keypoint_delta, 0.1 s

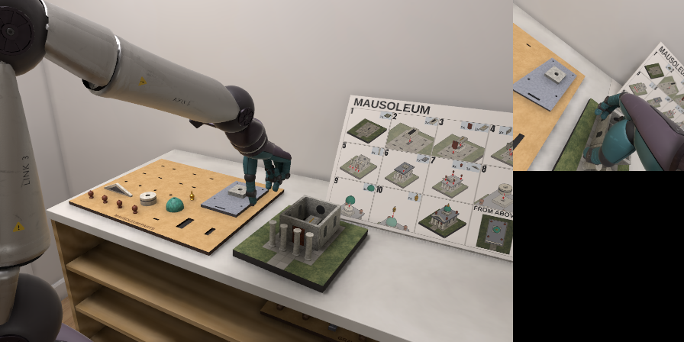R 14 372 756, 3 100 2, 55 -3 84, 59, tips 14 10 125, 23 84 126, 6 84 125, -10 40 66, -21 39 59. Base. Camera 486, 0 40 92, 100 0 0

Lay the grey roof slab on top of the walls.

R480511569495500495498502504t500500500i500500500m500500500r500500499l501500499 B500500500
